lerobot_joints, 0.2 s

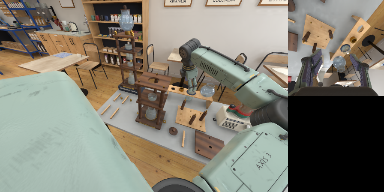R joints 18 108 -80 92 84 -98 -69, 773 245 260, 41 -8 -91, 57 80 19, 82. Torso joints 619. Base. Head 48 42. Camera 212 62 615, 50 55 -67, 74 -67 0
{"j1.pos": 18.0, "j2.pos": 107.9, "j3.pos": -79.6, "j4.pos": 91.7, "j5.pos": 83.7, "j6.pos": -97.7, "j7.pos": -69.1, "grip.pos": 68, "t1.pos": 618.7, "forward.pos": 0.0, "left.pos": 0.0, "turn_left.pos": 0.0, "pan.pos": 47.7, "tilt.pos": 41.8}

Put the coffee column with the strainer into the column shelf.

{"j1.pos": 14.4, "j2.pos": 105.9, "j3.pos": -84.5, "j4.pos": 86.0, "j5.pos": 75.7, "j6.pos": -94.3, "j7.pos": -77.1, "grip.pos": 68, "t1.pos": 618.5, "forward.pos": 0.2, "left.pos": 0.1, "turn_left.pos": 0.0, "pan.pos": 47.6, "tilt.pos": 41.8}
